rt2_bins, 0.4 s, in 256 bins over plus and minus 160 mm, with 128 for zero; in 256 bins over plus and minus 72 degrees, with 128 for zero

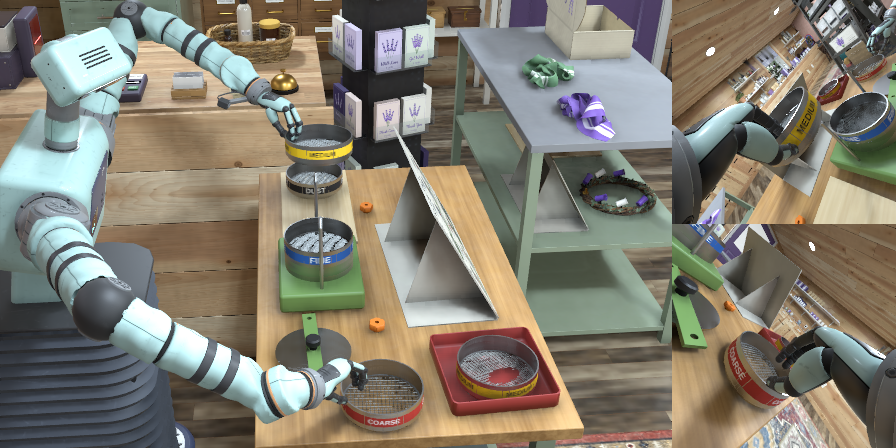R 583 -419 855, 39 30 -87, 69 53 49, 22, tips 12 22 104, 18 57 105, 3 57 105. L 506 226 1046, 32 -28 -90, -72 54 -43, 0, tips 14 -33 104, 17 -44 105, 4 -44 105. Base. Camera 487 -1530 1847, 6 86 -51, 100 -7 -1

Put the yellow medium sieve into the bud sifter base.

0 128 128 128 128 128 128 185 128 128 128 128 128 128 128 128 128 126 55 127 128 128 128 255 127 128 128 128 128 128 128 128 128 128 128 128
